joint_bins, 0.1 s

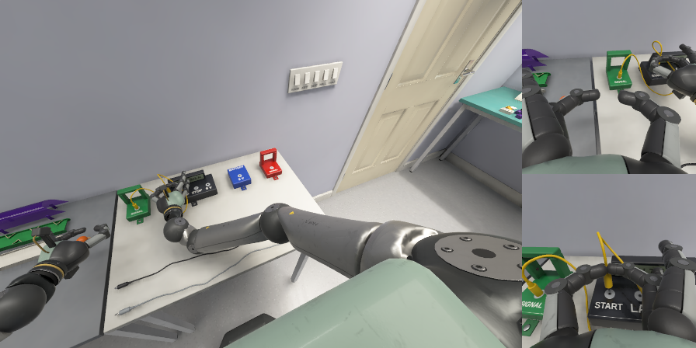R joints 50 -6 -101 52 52 -46 145, 721 123 891, 99 9 -12, 10 -99 4, 0, tips 0 -12 130, 23 77 145, 0 4 132, -23 77 146. L joints 55 82 -97 124 21 -29 161, 574 326 953, 90 -18 -39, -20 -98 -1, 24, tips 0 22 129, 23 -103 129, 0 -20 130, -23 -103 129. Torso joints 751. Base. Camera 128 -28 1478, 63 -27 -73, -39 -92 0

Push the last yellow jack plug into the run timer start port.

127 126 128 124 127 130 130 0 128 128 128 128 128 128 128 128 128 128 128 128 128 128 128 128 128 128 128 48 128 128 128 128 128 128 128 128 128 128 128 128 128 128 128 128
